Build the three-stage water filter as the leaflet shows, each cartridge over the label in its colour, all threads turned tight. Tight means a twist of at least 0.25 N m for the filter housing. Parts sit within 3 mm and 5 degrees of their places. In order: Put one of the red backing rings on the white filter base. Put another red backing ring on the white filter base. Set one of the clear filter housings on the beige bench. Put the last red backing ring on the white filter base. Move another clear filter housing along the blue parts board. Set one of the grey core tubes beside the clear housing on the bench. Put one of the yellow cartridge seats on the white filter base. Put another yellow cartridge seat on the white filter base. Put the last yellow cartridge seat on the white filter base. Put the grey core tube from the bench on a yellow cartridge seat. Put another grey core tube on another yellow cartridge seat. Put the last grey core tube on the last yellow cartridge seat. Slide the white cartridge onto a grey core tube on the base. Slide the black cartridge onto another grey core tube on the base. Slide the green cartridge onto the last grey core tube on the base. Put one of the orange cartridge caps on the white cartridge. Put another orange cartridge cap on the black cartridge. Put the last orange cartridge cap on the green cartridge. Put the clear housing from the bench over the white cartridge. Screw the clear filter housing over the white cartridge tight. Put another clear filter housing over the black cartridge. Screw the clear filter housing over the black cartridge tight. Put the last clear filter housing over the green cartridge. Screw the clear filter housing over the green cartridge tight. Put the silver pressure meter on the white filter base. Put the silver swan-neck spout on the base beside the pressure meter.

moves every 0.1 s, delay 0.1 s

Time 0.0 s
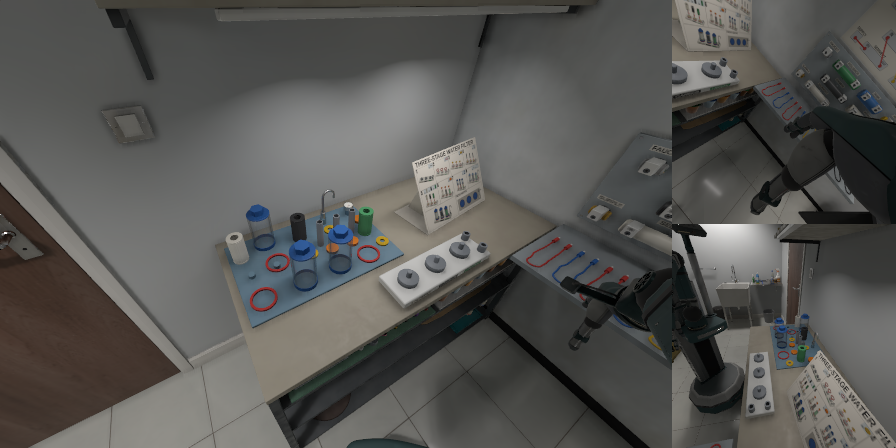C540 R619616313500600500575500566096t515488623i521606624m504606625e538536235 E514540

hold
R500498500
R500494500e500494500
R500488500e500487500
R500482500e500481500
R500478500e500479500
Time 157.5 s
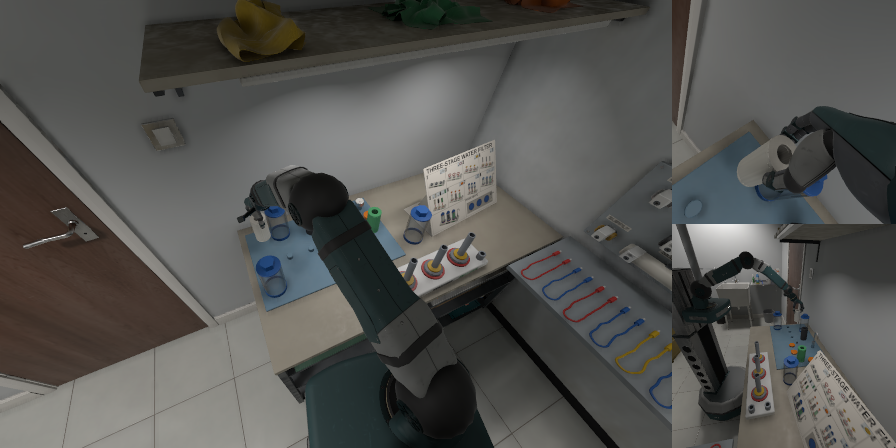C549 R436674408500600501443499582047t515515624i524577625m507576625e498569326 E490549

R555487490499507500500
R556490489499507500500
R556490489499507499500
R557490488500508499500
R556490487500508500500
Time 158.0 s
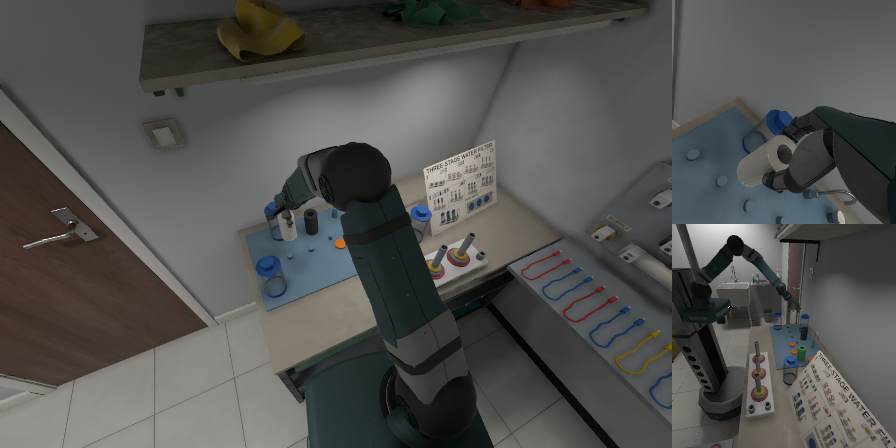C549 R464667402500600500454500589047t515515624i524577625m507576625e512554319 E490549

R556490487499508500500
R556490486499509499500
R556491486499509499500
R556490485500510499500
R556490484500510500500
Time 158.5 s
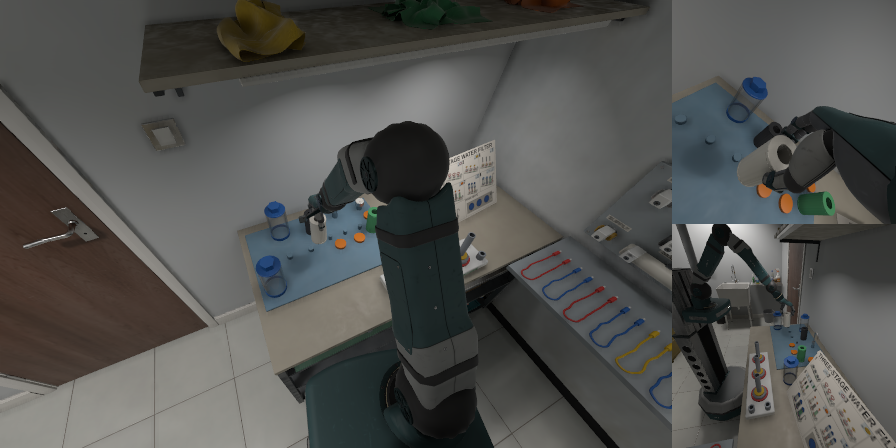C549 R492662394500600500469500595047t515515624i524577625m507576625e525544310 E490549

R555490484500510500500
R555490483499511499500
R556490483499511499500
R556489482499512499500
R556489481500513500500
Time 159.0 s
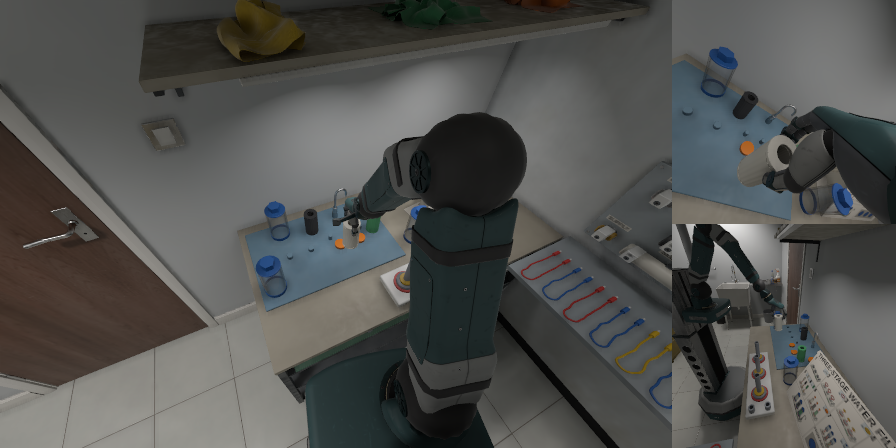C549 R520657384500600500488500599047t515515624i524577625m507576625e535537298 E490549

R555489480500513500500
R555489480499513499500
R556489480499514499500
R555490479500514499500
R552491479500514499500
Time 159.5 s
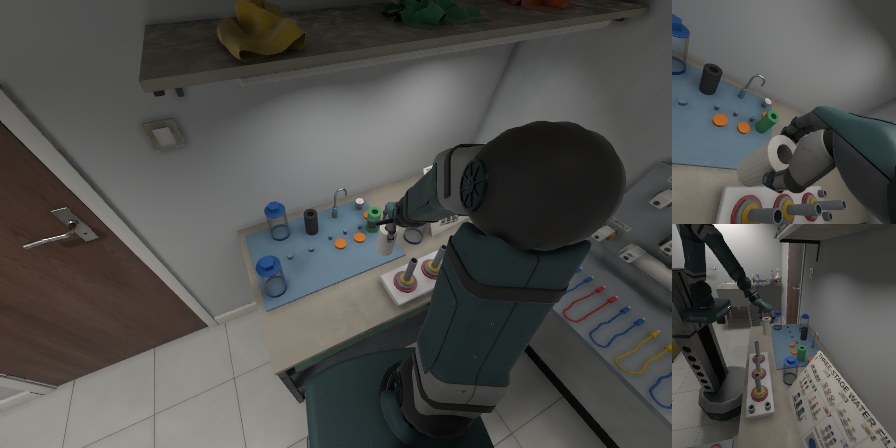C549 R547651374499600500513500599047t515515624i524577625m507576625e541533285 E490549

R547493481499513499500
R535497486499509500500
R523501492500506499500
R513502496
hold
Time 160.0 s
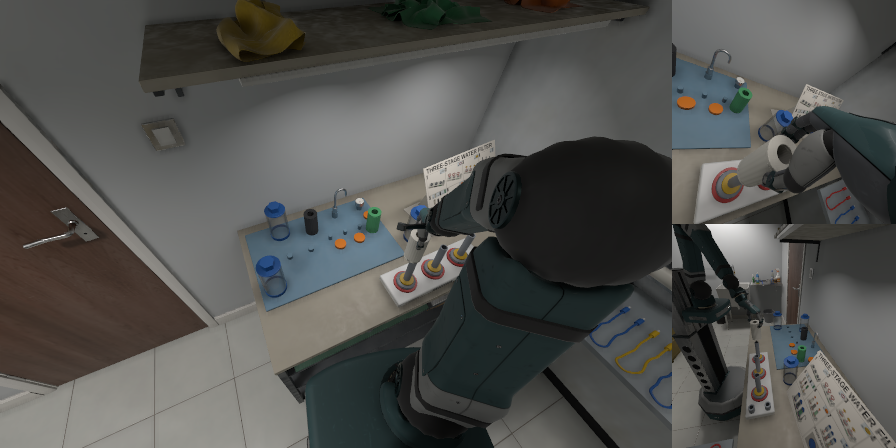C549 R564650366500600500529500596047t515515624i524577625m507576625e542532280 E490549

hold
hold
hold
hold
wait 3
R500506501
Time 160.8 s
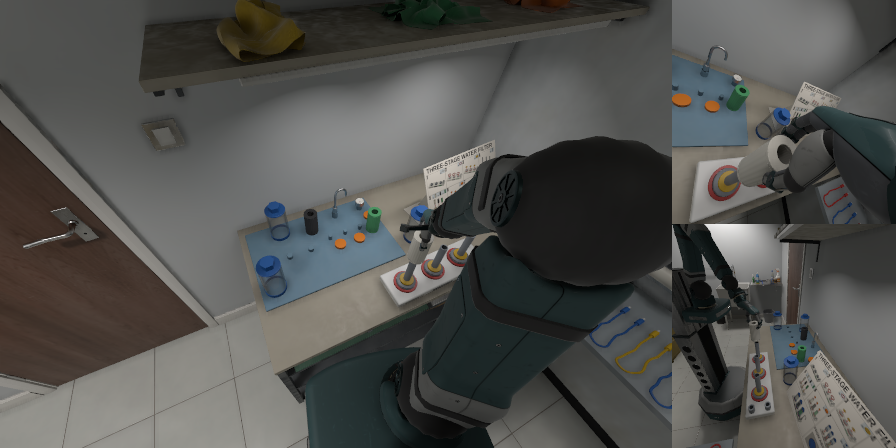C549 R565650366500600500529500596047t515515624i524577625m507576625e542532280 E490549

R500511502
R500513501
R500511500
R500509500
R500508500
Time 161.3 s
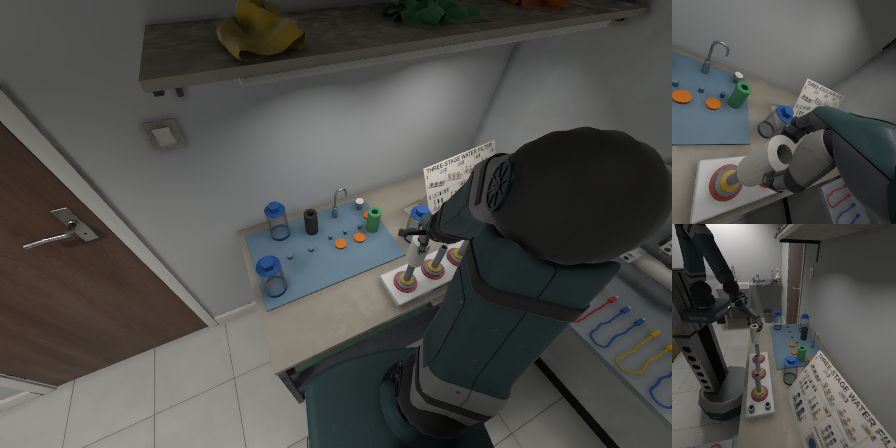C549 R565655366500600500529500596047t515515624i524577625m507576625e544533286 E490549

R500507500
R500506500
hold
hold
hold
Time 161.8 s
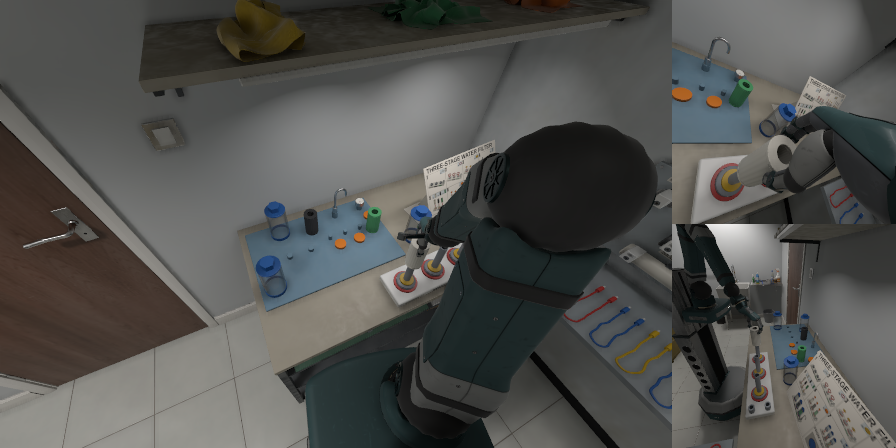C549 R565658366500600500529500596047t515515624i524577625m507576625e545534288 E490549

R500506500
R500515500
R500525500
R500531500
R500534500
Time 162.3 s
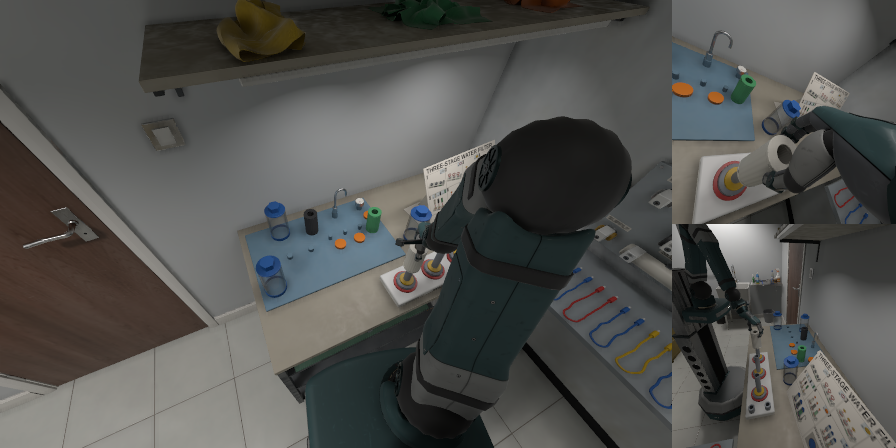C549 R565667366500600500529500596047t515515624i524577625m507576625e548537298 E490549

R500535500
R500535500t503521497m499490498
R500533500
R500522500
R500511500
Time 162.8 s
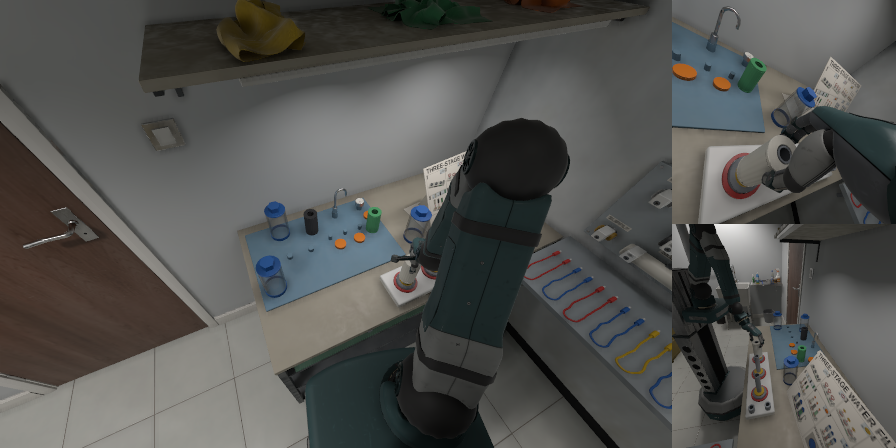C549 R565684366500600500529500596047t516515625i524577625m506576625e553547314 E490549

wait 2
Rt501521496
hold
Rt500516497i500492499m500493498
Rt500505500i500497500m500497500
Rt500499500i500501500m500501500
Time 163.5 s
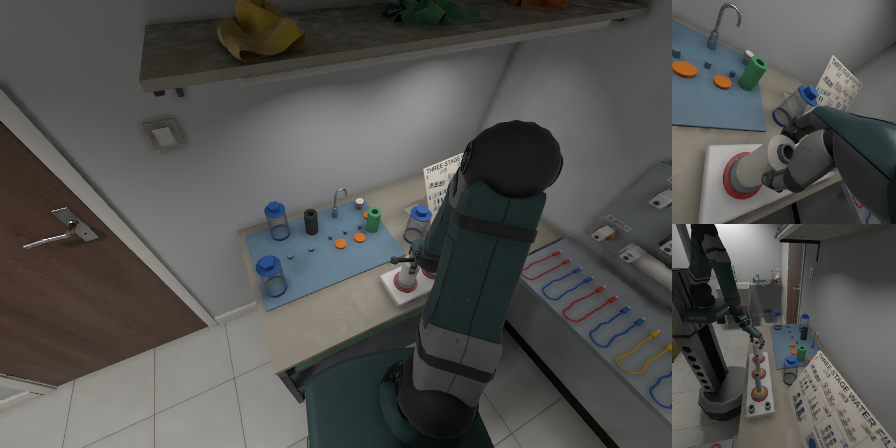C549 R565684367500600500529500596048t516514624i524578625m506576626e553547315 E490549

Rt500497500i500503500m500503500
Rt500495500i500505500m500505500
R500501499t500488500i500513500m500514500
Rt500491500i500510500m500512500
Rt499495500i500506500m500508500
hold
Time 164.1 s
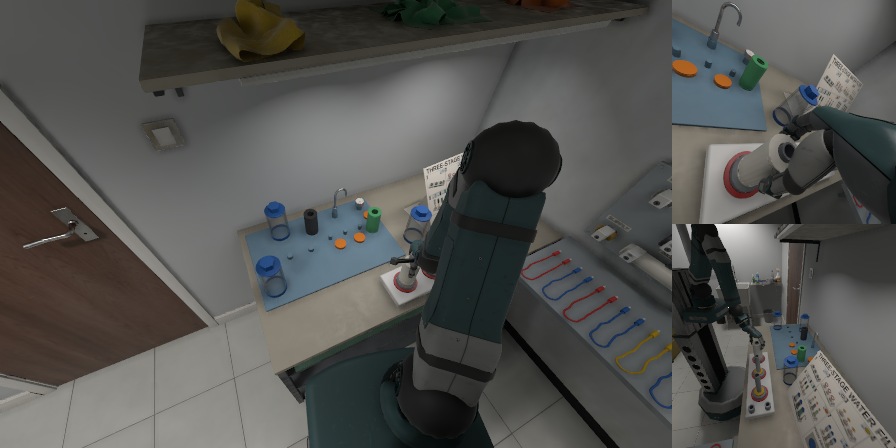C549 R565685366500600500529500596071t516504625i524590625m506589626e553547315 E490549

hold
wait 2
R500482500
R499464502
R491457507500497500500
R482463515499494500500
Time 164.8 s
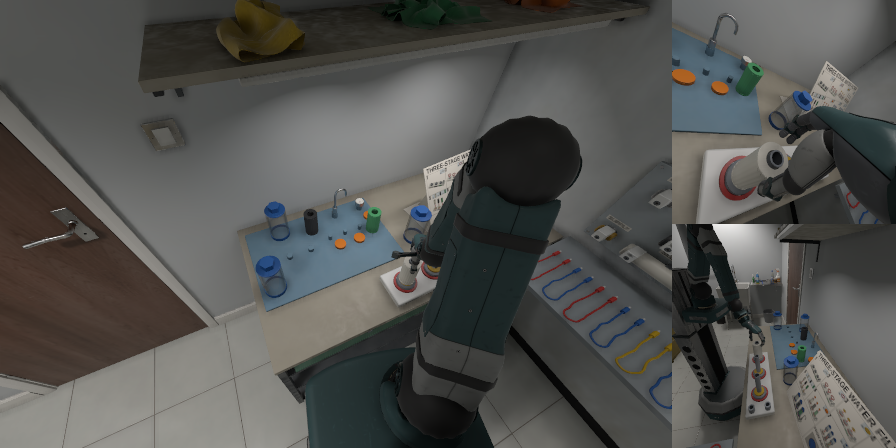C549 R563673368500600500528500596071t515504625i524590626m506590626e549540305 E490549

R471480527499491500500
R462498534500489500500
R457508536500488500500
R455510536500489500500
R454510536501489501500
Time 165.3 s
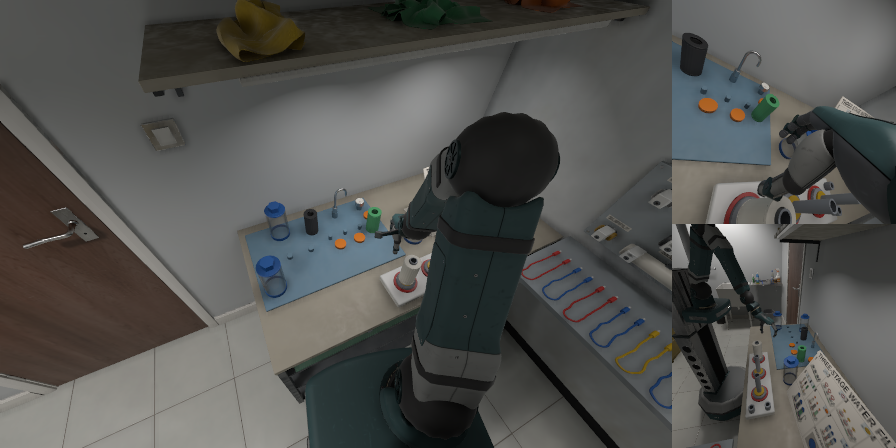C549 R545670384500600499509501600071t515504625i524590626m506590626e542542309 E490549

R454510535501490501500
R454510535500490500500
R453510534500490500500
R452510533501491500500
R452510532501492501500
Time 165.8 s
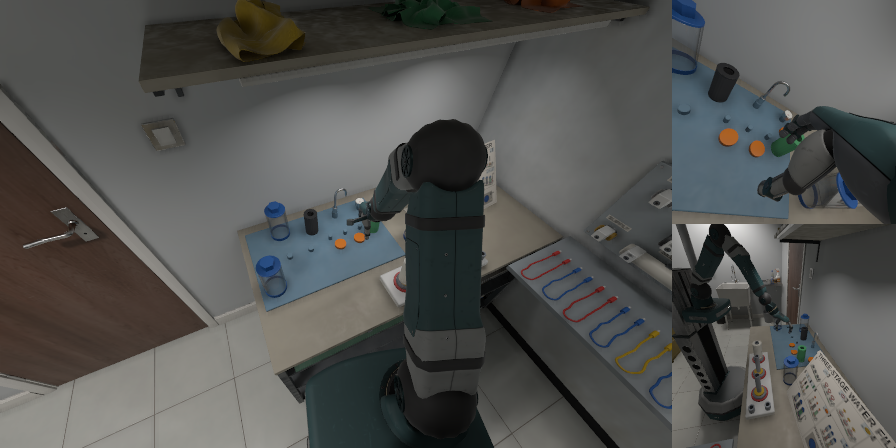C549 R522675402500600499491501600071t515504625i524590626m506590626e533551322 E490549

R453509532501492501500
R453509531501492500500
R452509531501492500500
R451510530500493500500
R451510530500493501500
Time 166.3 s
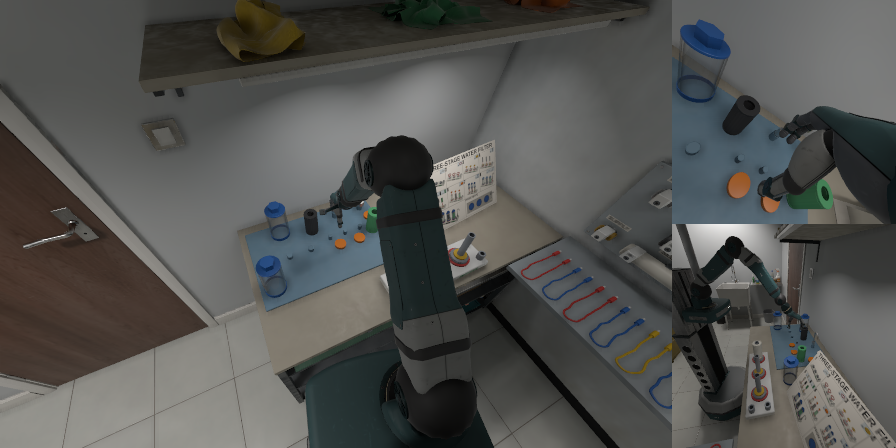C549 R498680419500600499476501597071t515504625i524590626m506590626e522564333 E490549

R452509529501494501500
R456510526501494501500
R461512522501495500500
R473512515501497500500
R484511508501498501500
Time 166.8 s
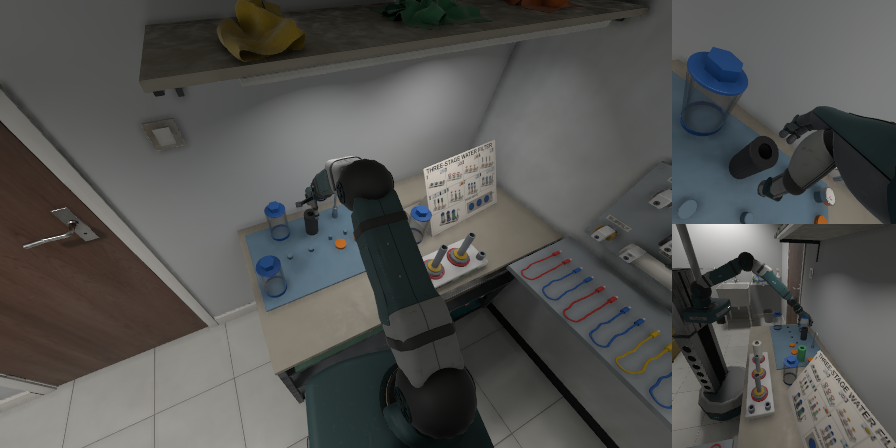C549 R477686431500600499467501594071t515504625i524590626m506590626e513579339 E490549

R494506503
R498502501
R500500500500500500500
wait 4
R501503500
R501508499
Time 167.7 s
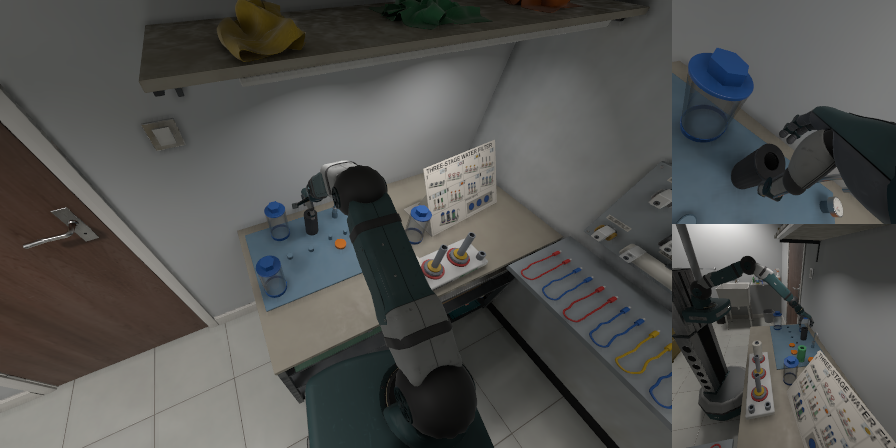C549 R475688432500600500467500594071t515504625i524590626m506590626e512582340 E490549

R501512499
R500514500
R500514500
R500512500
R500509500
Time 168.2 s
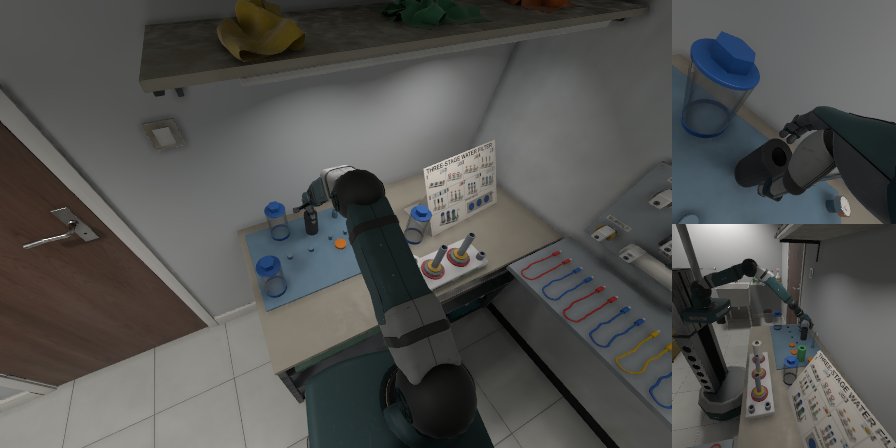C549 R476694432500600500467500594071t515504625i524590626m506590626e512586342 E490549

R500506500
R500503500
hold
hold
hold
Rt500511500i500489500m500488500
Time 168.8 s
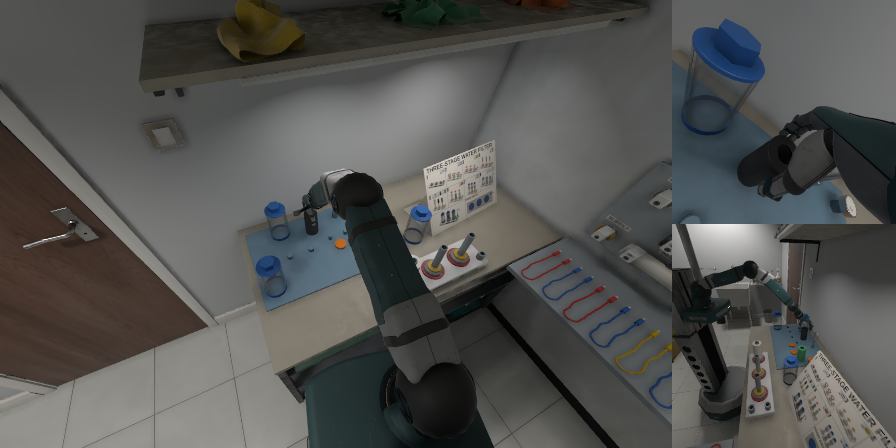C549 R476696432500600500467500594071t515504625i524590626m506590626e511587342 E490549

hold
Rt500511500i500489500m500488500
Rt500510500i500488500m500487500
Rt500498500i500494500m500499500
Rt500506499i499498499m500497498
